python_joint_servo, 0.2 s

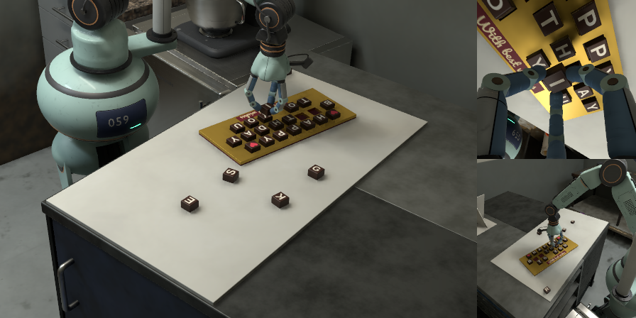R joints -31 28 104 -1 47 84, 411 253 1002, -4 0 -100, 61 -80 -3, 29, tips 0 -23 147, 18 11 146, -20 11 147. Torso joints 322. Base. Camera 1744 -713 1962, -69 46 -56, 54 84 3
arm.servo_j([-0.542, 0.482, 1.821, -0.017, 0.813, 1.474])
arm.gripper.move(0.029)
arm.move_thumb(0.000, -0.023, 0.147)
arm.move_index(0.018, 0.011, 0.146)
arm.move_middle(-0.020, 0.011, 0.147)
torso.move(0.322)
base.move(0.000, 0.000, 0.000)

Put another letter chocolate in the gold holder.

arm.servo_j([-0.648, 0.579, 1.655, -0.008, 0.886, 1.598])
arm.gripper.move(0.014)
arm.move_thumb(0.000, -0.018, 0.145)
arm.move_index(0.015, 0.009, 0.145)
arm.move_middle(-0.015, 0.007, 0.144)
